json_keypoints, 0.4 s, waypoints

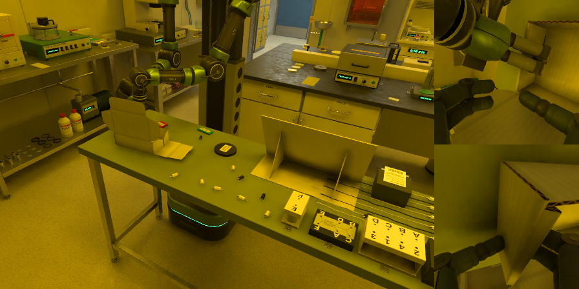R 518 -186 878, 34 38 -86, -31 91 28, 4, tips 0 -10 127, 12 13 130, -12 10 130. L 528 -160 982, 15 -68 -72, -10 71 -70, 29, tips 0 24 129, 12 -23 130, -12 -23 130. Base. Camera 1391 813 1608, -75 -41 -52, -50 87 4
{"right": {"points": [477.9, -231.7, 981.2, 521.8, -197.0, 874.3, 514.5, -175.4, 881.0], "thumb": [0.0, -9.5, 126.6], "index": [11.5, 12.5, 129.7], "middle": [-11.5, 10.2, 130.0]}, "left": {"points": [510.2, -78.0, 1068.3, 525.3, -142.5, 965.2, 530.3, -177.4, 999.6], "thumb": [0.0, 23.6, 129.2], "index": [11.5, -22.6, 130.4], "middle": [-11.5, -23.0, 130.5]}, "base": [0.0, 0.0, 0.000]}

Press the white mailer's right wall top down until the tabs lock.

{"right": {"points": [478.3, -232.2, 980.5, 521.4, -195.7, 874.2, 515.3, -177.5, 879.8], "thumb": [0.0, -0.8, 121.5], "index": [11.5, 6.4, 126.2], "middle": [-11.5, -1.8, 122.4]}, "left": {"points": [536.6, -126.6, 1037.5, 555.1, -186.6, 932.3, 557.0, -223.5, 965.3], "thumb": [0.0, 23.8, 129.3], "index": [11.5, -22.6, 130.7], "middle": [-11.5, -23.1, 131.0]}, "base": [0.0, -0.1, 0.000]}
